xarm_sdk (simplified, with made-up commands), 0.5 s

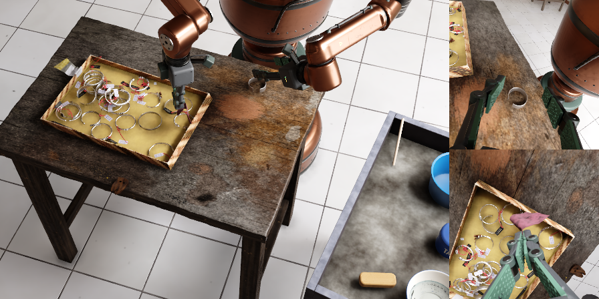R 381 -541 144, -6 -2 -100, 99 -12 -6, 1. L 369 -240 128, -81 -13 -57, -16 99 0, 72. Camera 1446 -956 1459, -53 28 -80, 46 89 0
right.set_servo_cartesian([381.1, -541.1, 144.4, -176.6, 1.7, 83.0])
right.set_gripper_position(7)
left.set_servo_cartesian([368.7, -240.5, 127.8, 179.7, -55.0, -170.4])
left.set_gripper_position(445)

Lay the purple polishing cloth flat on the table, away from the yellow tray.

right.set_servo_cartesian([426.3, -461.4, 130.0, -173.7, 1.1, 98.0])
right.set_gripper_position(3)
left.set_servo_cartesian([368.7, -240.6, 127.7, 179.7, -55.0, -170.4])
